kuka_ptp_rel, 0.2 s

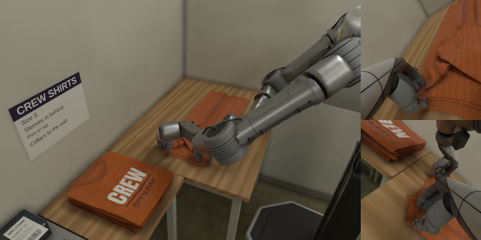R joints 46 -7 -88 69 8 -72 88, 491 239 19, -3 -1 -100, 97 23 -3, 28, tips 15 28 134, 25 72 135, 7 72 135, -12 73 131. L joints 38 48 -65 81 61 -24 0, 674 268 18, 6 -5 -100, -75 65 -8, 26, tips 15 -30 134, 25 -73 135, 6 -73 135, -11 -71 132. Torso joints 855. Base. Camera 85 1054 854, 45 -69 -56, -84 -54 0

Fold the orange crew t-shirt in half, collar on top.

R: PTP_REL {A1 0.17, A2 -0.20, A3 0.14, A4 -0.59, A5 0.16, A6 0.36, A7 -0.18}
R: GRIP(20.6)
R: SET_thumb({thumb_x 0.2, thumb_y 1.0, thumb_z 0.1})
R: SET_index({index_x 0.0, index_y -2.8, index_z 0.0})
R: SET_middle({middle_x 0.0, middle_y -2.5, middle_z -0.3})
R: SET_ring({ring_x 0.0, ring_y -2.7, ring_z 0.0})
L: PTP_REL {A1 -0.03, A2 0.06, A3 0.05, A4 0.12, A5 -0.08, A6 -0.05, A7 0.08}
L: GRIP(19.6)
L: SET_index({index_x 0.0, index_y 2.9, index_z 0.1})
L: SET_middle({middle_x 0.0, middle_y 2.1, middle_z 0.0})
L: SET_ring({ring_x 0.0, ring_y 3.6, ring_z 0.0})
